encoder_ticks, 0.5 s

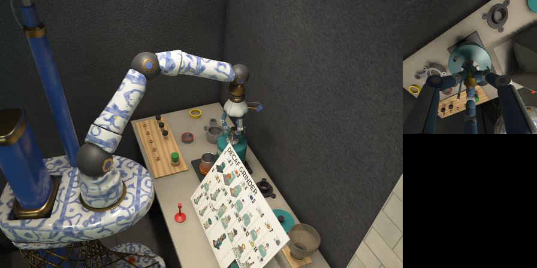R joints -58 50 -53 76 39 73 137, 548 258 1020, 1 -1 -100, -68 -74 0, 18, tips 0 -16 146, 15 7 146, -14 11 147. Torso joints 577. Base. Camera 330 -799 1957, 6 74 -67, 100 -6 2
1389,2615,1445,2909,2490,2875,3606,18,0,-16,146,15,7,146,-14,11,147,577,0,0,2048

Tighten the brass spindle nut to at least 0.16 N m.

1390,2616,1446,2908,2490,2876,3611,3,0,-4,140,-3,2,135,0,-4,136,577,0,0,2048
